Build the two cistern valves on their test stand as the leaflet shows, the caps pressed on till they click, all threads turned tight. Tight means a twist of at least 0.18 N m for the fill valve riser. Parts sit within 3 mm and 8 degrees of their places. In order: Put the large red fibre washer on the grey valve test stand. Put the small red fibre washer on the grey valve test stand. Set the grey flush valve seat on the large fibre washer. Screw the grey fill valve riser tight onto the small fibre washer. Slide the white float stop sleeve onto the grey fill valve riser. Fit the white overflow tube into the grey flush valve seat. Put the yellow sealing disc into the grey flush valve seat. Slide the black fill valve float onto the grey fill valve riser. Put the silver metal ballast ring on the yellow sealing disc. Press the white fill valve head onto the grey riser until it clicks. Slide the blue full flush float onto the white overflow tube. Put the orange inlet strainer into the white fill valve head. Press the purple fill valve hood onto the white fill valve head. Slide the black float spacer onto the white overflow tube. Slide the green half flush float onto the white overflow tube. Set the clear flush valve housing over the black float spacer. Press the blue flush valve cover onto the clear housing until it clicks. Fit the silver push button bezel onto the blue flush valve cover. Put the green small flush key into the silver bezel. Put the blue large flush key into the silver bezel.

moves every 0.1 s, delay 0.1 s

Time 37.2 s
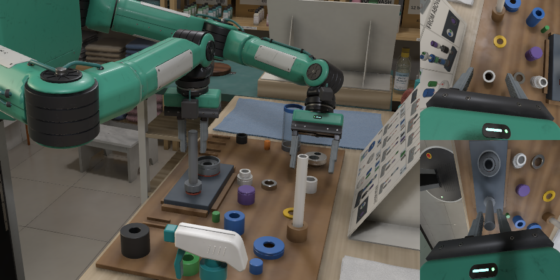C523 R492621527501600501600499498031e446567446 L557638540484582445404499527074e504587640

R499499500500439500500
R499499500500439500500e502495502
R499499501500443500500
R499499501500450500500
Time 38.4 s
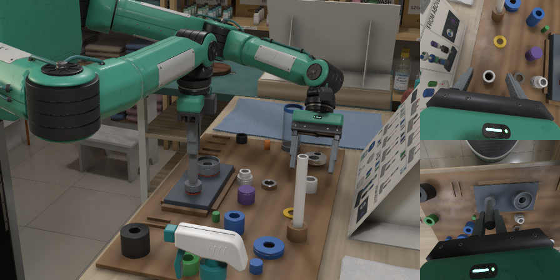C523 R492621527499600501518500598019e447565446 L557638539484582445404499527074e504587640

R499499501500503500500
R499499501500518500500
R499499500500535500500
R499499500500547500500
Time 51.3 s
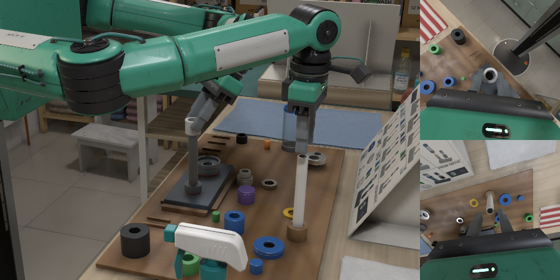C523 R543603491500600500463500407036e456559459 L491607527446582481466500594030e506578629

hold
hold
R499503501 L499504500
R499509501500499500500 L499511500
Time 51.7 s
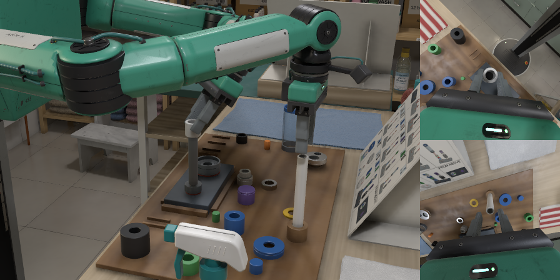C523 R543603491500600500463500407036e456559459 L491608527446582481466500594030e506578629

R498517500 L499523501e498510500
R498523500 L500532501e497513501
R498525500 L499538501
R499523501 L499540501
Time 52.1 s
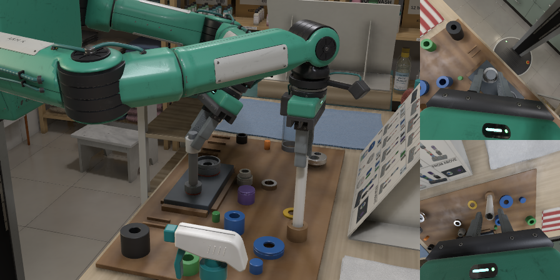C523 R543611490499600500464500407036e456562458 L491619527446582481466500594030e506582629

R499517501 L499537501
R499511501 L499531501
L499522501
L499513501
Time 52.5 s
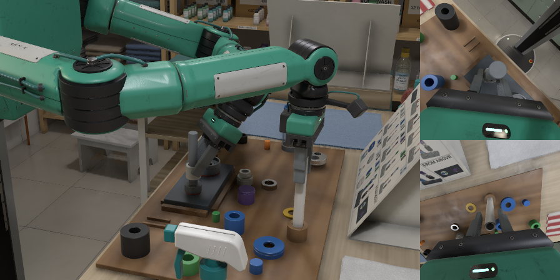C523 R543618490499600500464500407036e456566458 L491634527446582481466500594030e504590630

L499505500
hold
hold
L499499501
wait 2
R498499502
L499499501
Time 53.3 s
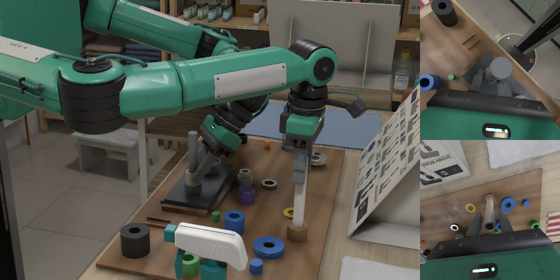C523 R543618490499600500464500407036e456567458 L491636527446582481466500594030e503591630

hold
hold
R499499501500500499464 L499499501500500500528
hold
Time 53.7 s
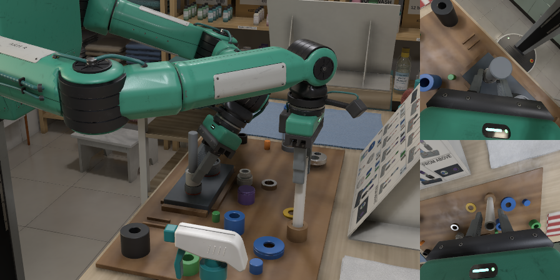C523 R543618491500600500464500407036e455567458 L491636527446582481466500594030e503591630

R499499501500500500500
hold
R498497501 L499497501
R498489501 L499489501
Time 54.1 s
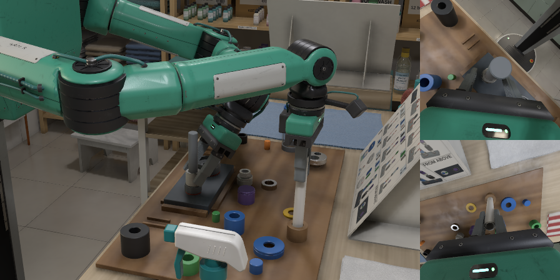C523 R543618491500600500464500407019e455567458 L491636528446582481466500594058e503591630

R498479501 L500480502
R499465501 L505477507500498500500
R498457502 L512479515500496500500
R496458506 L526485530500492500500e503489530
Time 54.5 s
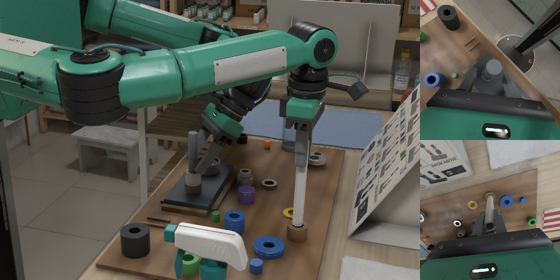C523 R543608491500600500464500407019e456563458 L493629529447582480464500593058e504589631

R491467513500498500500 L539491541500488500500
R481474528500495500500 L549496544500484500500
R471479541500493501500 L553501539500481500500
R465484548500493501500 L558506524500477500500
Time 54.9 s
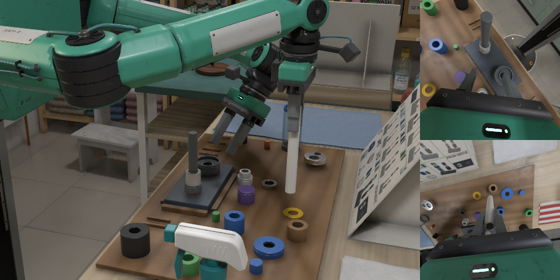C523 R538595499500600500468500405019e455556457 L510626545451582470447500585058e504585647

R463488550500492501500 L561510505500474500500
R462492551500492500500e502489505 L555514478500473500500e503502480
R462494551500492501500e504485507 L544517455500474499500e506502461
R462496551501492501500e507491512 L531517440500477499500
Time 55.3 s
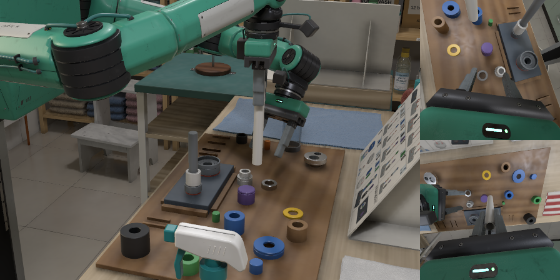C523 R521590522500600499480499402019e455551458 L536632541467582453417499556058e504586646

R462498552501491501500 L521516435500481499500
R462501552501491500500 L513517437500485499500
R463504551500492500500 L508518445500488499500
R468510543500494501500 L503518464500493499500
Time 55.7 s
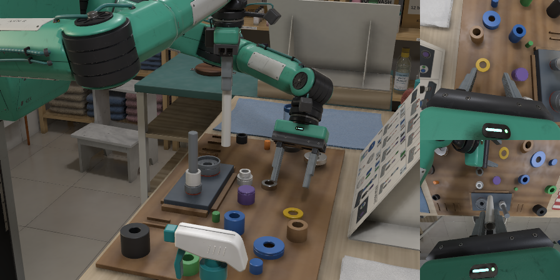C523 R508590541500600500491500400019e458550463 L543639519477582447407498538058e504588629

R476516533500495501500 L499515482500497498500
R487525519501497500500 L498509494
R495531508
R498528501
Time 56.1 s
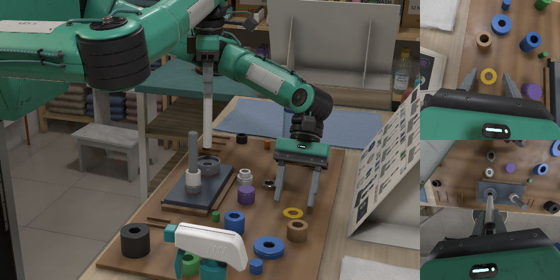C523 R499598553500600500497500400019e462554469 L544644513480582447406499534058e502591619

R498520499
R499510500
hold
R499499500
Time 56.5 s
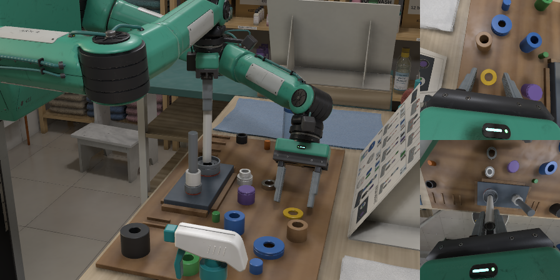C523 R499606553500600500497500400019e462559468 L544644512480582447406500534058e502591619

L499499500
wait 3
R499499500 L498499500
hold
hold
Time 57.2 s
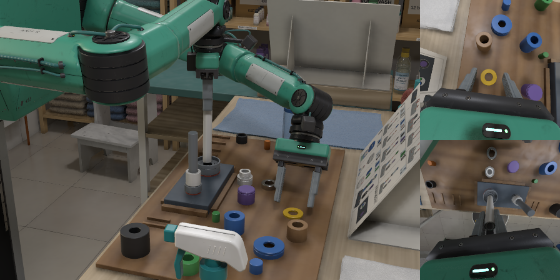C523 R500606553500600500497500400019e462559468 L544644512481582447406500534058e502591619

hold
R499500500 L499500500500499500500
L499501500
R499501500 L499502500
R499503500 L499502500499500500500
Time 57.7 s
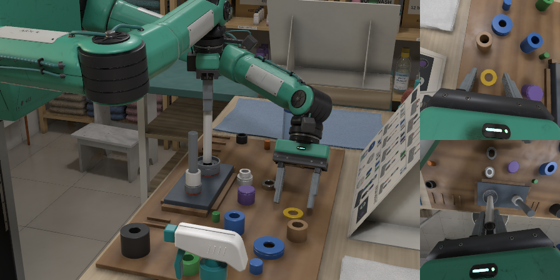C523 R500606553500600500497500400019e462559468 L544645512481582446406499533058e502591619

R499504500 L499502500
R499504500 L499502501
R499504500 L499502500
R499505500 L498502500
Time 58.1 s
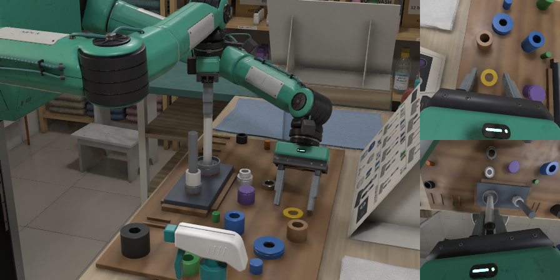C523 R500608553500600500497500400019e462560468 L544646512481582446406500533058e502592619

R499504501 L498502500
R499504501 L499503501
R499504501 L499503501
R499504500 L498502500
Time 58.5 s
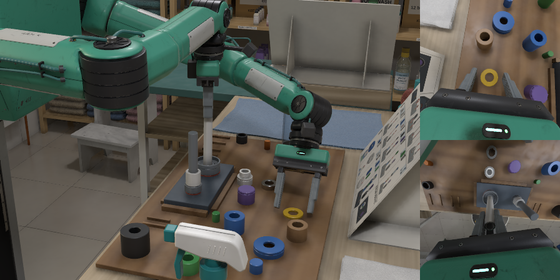C523 R500610553500600500497500400019e462561468 L544648512481582446406500533058e502593619

R498504500 L498502500
R498504500 L499502501e499499496
R499503500 L499502501e499499496
Le500498495
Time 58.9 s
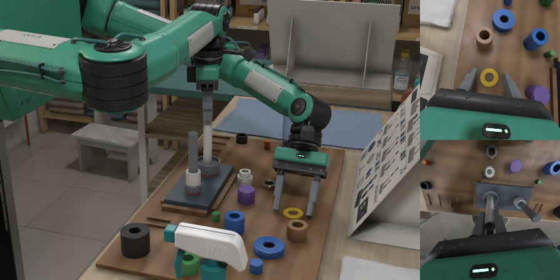C523 R500612553500600500497500400019e462562468 L544649512481582446406500533058e502593619

hold
hold
hold
R499500500500500500540 L499499500500500500460
R499500500500500500540 L499499500500500500460
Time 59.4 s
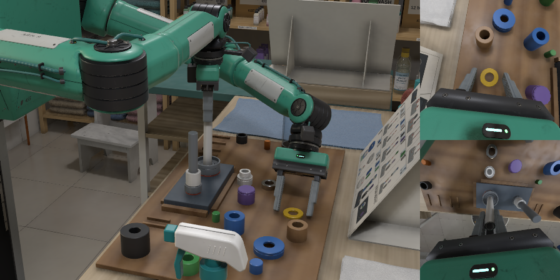C523 R500612553500600500497500400019e462562468 L544649512481582446406500533058e502592618

R499500500500500500540 L499498501500500500460
R499499500500500500528 L499498501500500500490
L499499501500500500490
L498499500500500500490
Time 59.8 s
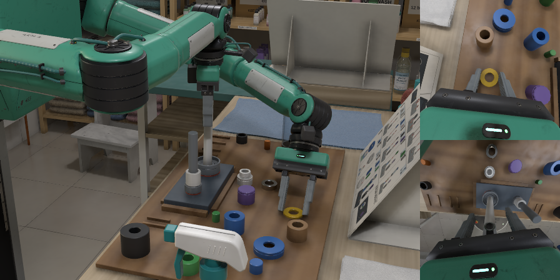C523 R500613553500600500497500400070e462562468 L544649512480582446406499533040e502592618

R498493500
R498484501
R499472501 L499493501
R499463501 L498483501
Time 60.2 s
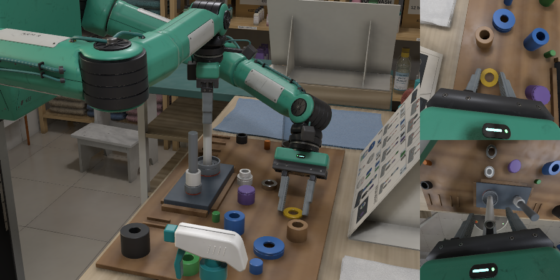C523 R500610553500600500497500400070e462561468 L544649512480582446406499533040e502592618

R495465493 L493468505
R489478480 L485454512500501500500
R482494464 L476446520500503500500
R477506451 L469445526500504500500e507478539
